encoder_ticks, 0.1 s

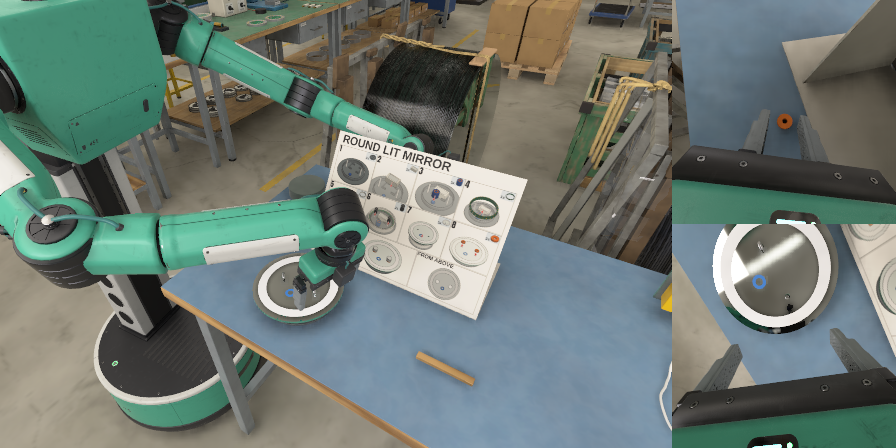R joints 72 16 -76 57 -96 94 -115, 698 -95 116, -23 12 -97, 43 90 1, 110. L joints 52 29 -50 50 -108 42 -28, 854 294 38, 61 -35 -71, -51 -86 -1, 35. Torso joints 694. Base. Camera 949 -536 686, -35 69 -63, 90 44 -2
2869,2228,1186,2697,959,3116,739,110,2645,2373,1483,2622,816,2522,1732,35,694,0,0,2048

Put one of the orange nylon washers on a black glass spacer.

2869,2228,1186,2697,959,3116,739,110,2646,2368,1483,2612,818,2519,1726,35,694,0,0,2048
